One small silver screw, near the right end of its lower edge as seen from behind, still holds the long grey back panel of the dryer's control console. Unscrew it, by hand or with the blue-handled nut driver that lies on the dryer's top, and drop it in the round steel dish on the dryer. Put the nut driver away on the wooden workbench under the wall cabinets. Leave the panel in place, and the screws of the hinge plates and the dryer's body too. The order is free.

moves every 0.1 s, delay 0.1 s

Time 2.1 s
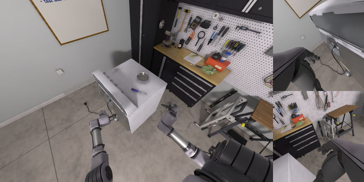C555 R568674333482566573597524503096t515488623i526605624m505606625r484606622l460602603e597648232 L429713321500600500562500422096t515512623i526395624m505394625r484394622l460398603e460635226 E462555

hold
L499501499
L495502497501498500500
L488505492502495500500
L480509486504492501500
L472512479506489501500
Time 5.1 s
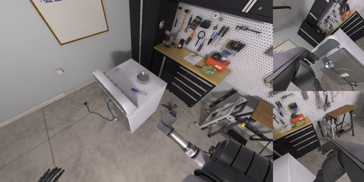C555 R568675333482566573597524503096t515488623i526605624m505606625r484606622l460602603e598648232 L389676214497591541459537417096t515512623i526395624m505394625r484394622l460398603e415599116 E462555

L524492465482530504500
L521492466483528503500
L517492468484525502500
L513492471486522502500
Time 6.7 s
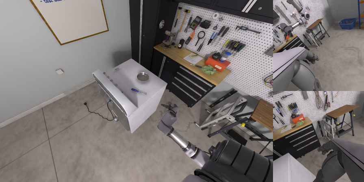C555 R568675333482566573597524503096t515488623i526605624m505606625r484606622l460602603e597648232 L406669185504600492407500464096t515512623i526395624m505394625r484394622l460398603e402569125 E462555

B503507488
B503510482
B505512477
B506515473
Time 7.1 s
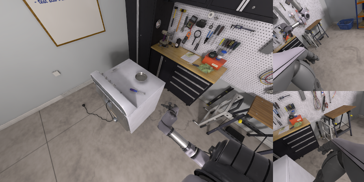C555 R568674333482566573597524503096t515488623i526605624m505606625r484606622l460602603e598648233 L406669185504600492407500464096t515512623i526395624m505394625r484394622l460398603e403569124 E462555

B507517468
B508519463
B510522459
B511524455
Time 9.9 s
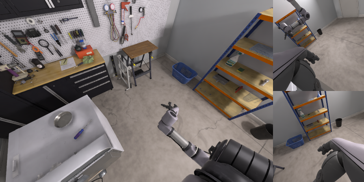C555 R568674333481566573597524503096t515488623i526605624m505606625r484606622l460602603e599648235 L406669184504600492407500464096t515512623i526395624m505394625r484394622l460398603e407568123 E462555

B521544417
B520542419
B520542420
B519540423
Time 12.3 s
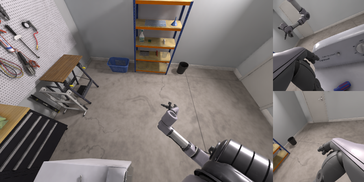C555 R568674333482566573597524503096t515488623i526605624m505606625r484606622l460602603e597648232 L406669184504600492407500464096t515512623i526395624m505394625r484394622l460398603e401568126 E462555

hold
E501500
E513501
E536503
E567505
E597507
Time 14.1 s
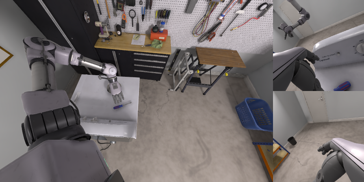C562 R601672160573566516499524403096t515488623i526605624m505606625r484606622l460602603e500646134 L458666327492600497467500594096t515512623i526395624m505394625r484394622l460398603e400566333 E553562

hold
hold
hold
hold
L500506500t500498501i500502501m500502500r500502500l500501501
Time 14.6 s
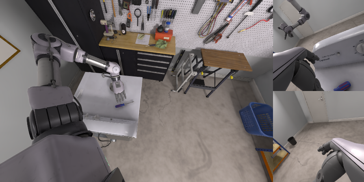C562 R599672157574566514497524403096t515488623i526605624m505606625r484606622l460602603e497646134 L461666328492600497469500595096t515512623i526395624m505394625r484394622l460398603e403566336 E555562

L501514500t500495501i499505501m500506500r501506500l501504502
L503523498t500492501i499508501m500509500r501509500l501506503
L504529499500501500500t500490501i499509500m500510500r501510500l501507503
L505534498t500490500i499510500m500510500r501510500l501506503
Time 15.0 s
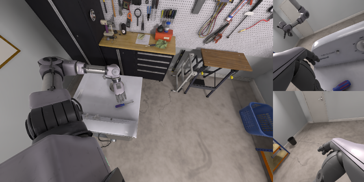C562 R599672157574566514497524403096t515488623i526605624m505606625r484606622l460602603e497646134 L462673328492600497469501595088t515505624i525402626m505401625r485402622l461403606e394588327 E555562

L505539498501501500500t500490500i499510500m500510500r501510500l501506502
L505542498t500490500i499510500m500511500r501510500l502507502
L505541498501501501500t500494500i500504500m500506500r500505500l502507501
L505539498t500487500i500505500r500505500l501507501
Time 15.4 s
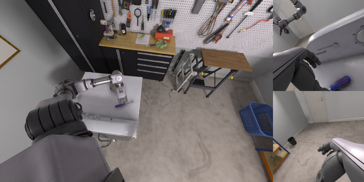C562 R599672157574566514497524403096t515488623i526605624m505606625r484606622l460602603e497646134 L463689327492600497470501596062t515492625i524415626m505415625r486414622l463412609e398619312 E555562

L505537498501501500500t500501500i500501500m500501500r500501500l501503500
L503531499501501500500t500499500i500504500m500504500r500504500l501504500
L502524499t500495500m500502500
L502515500t501476496i499511499m500505499
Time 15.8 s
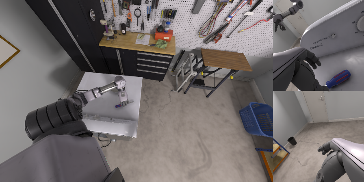C562 R599672157574566514497524403096t515488623i526605624m505606625r484606622l460602603e497646134 L465704326492600497472500596055t515488625i524418626m505418625r486418622l465418609e408634301 E555562

L501507500t500501500i500501500m500501500
L500501500t500507500
hold
L500500500
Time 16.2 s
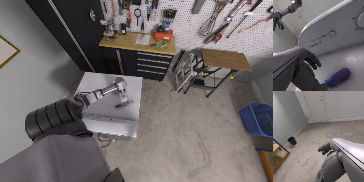C562 R599672157574566514497524403096t515488623i526605624m505606625r484606622l460602603e497646134 L466706326492600498472500596049t515484624i523421626m505420625r486419622l465419609e410637299 E555562

L500503500
L500509501
L500514500
L500517500
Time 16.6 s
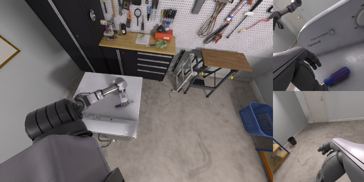C562 R599672157574566514497524403096t515488623i526605624m505606625r484606622l460602603e497646134 L466709326492600498472500596051t515486624i523420626m505419625r486419622l465419609e411638299 E555562

L500518500
L500518499
L501516500
L500514500
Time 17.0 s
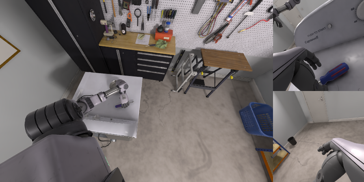C562 R599672157574566514497524403096t515488623i526605624m505606625r484606622l460602603e497646134 L466716326492600498472500596051t515486624i523420626m505419625r486419622l465419609e416641296 E555562

L500512500
L500510500
L500509500
L500508500
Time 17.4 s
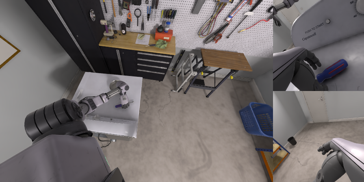C562 R599672157574566514497524403096t515488623i526605624m505606625r484606622l460602603e497646134 L466721326492600498472500596051t515486624i523420626m505419625r486419622l465419609e420643295 E555562

L500507500
L500505500
L500503500
hold
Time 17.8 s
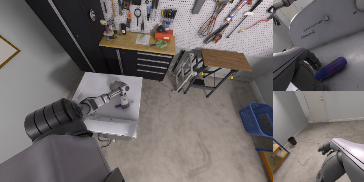C562 R599672157574566514497524403096t515488623i526605624m505606625r484606622l460602603e497646134 L466724326492600498472500596051t515486624i523420626m505419625r486419622l465419609e422644294 E555562

hold
L500500500t500498500i500502500m500502500r500502500l501503500
Lt500495500i500505500m500505500r500505500l501506500
L500499500l501506500
Lt500496500i499506500m500505500r500505500l501505500
Lt500496500i499506500m500504500r500505500l501505500
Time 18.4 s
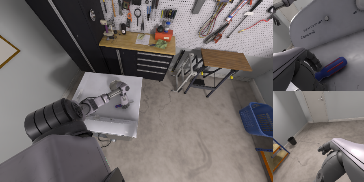C562 R599672157574566514497524403096t515488623i526605624m505606625r484606622l460602603e497646134 L466724326492600498472500596042t515482624i523425626m505424625r487424622l466425609e422644294 E555562

Li499506500m500504500r500505500l501505500
Lt500496500i499506499m500504500r500505500l501505500
Lt500496500i499506499m500504500r500505500l501505500
Lt500496500i500505500m500504500r500505500l501505500
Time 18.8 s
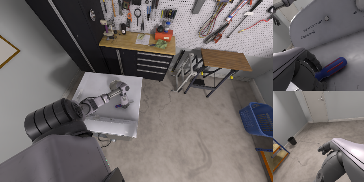C562 R599672157574566514497524403096t515488623i526605624m505606625r484606622l460602603e497646134 L466724326492600498472500596032t515478624i522433625m505429625r487430622l467432609e422644294 E555562

Lt500496500m500504500r500505500l501505500
Lt500496500i500504500m500504500r500505500l501504500
Lt500496500i500505500m500504500r500505500l501504500
Lt500496500i500505500m500504500r500505500l501504500
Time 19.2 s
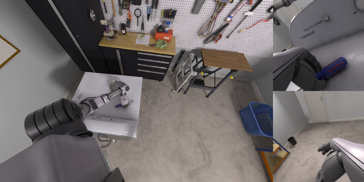C562 R599672157574566514497524403096t515488623i526605624m505606625r484606622l460602603e497646134 L466724326492600498472500596022t515473624i522437625m505434625r488437622l469438609e422644294 E555562

Lt500501500i500499500m500504500r500505500l501504500
Lm500504500r500505500l501504500
Li500499499m500504500r500505500l501505500
L500499500m500505500r500505500l501505500
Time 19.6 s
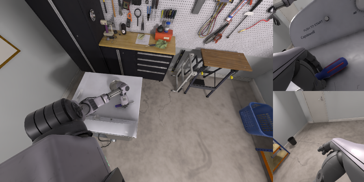C562 R599672157574566514497524403096t515488623i526605624m505606625r484606622l460602603e497646134 L466724326492600498472500596021t515475625i522437626m505439625r488443622l470443609e422644294 E555562

L500493500t500488498i500506499m500501500r500500499l500499500
L500485500t502470490i499514495m500504497r500498500
L499478501t504460482i498520492m500509495r500498500
L499473501t505462482i498521491m500512494
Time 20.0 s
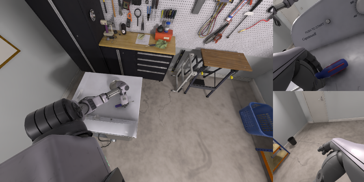C562 R599672157574566514497524403096t515488623i526605624m505606625r484606622l460602603e497646134 L466719326492600498472500596017t514470624i522438625m505438625r488444622l470443609e420643295 E555562

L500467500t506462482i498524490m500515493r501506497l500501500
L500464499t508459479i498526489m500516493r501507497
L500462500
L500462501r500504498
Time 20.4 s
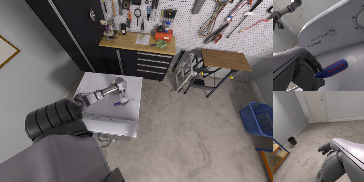C562 R599672157574566514497524403096t515488623i526605624m505606625r484606622l460602603e497646134 L466705326492600498472499596016t514470624i522438625m505439625r489445621l470444609e411637299 E555562

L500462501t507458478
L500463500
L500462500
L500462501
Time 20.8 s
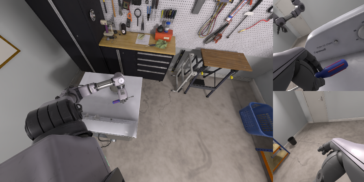C562 R599672157574566514497524403096t515488623i526605624m505606625r484606622l460602603e497646134 L466689326492600498472499596015t514469624i522438626m505439625r489445621l470444609e402626307 E555562

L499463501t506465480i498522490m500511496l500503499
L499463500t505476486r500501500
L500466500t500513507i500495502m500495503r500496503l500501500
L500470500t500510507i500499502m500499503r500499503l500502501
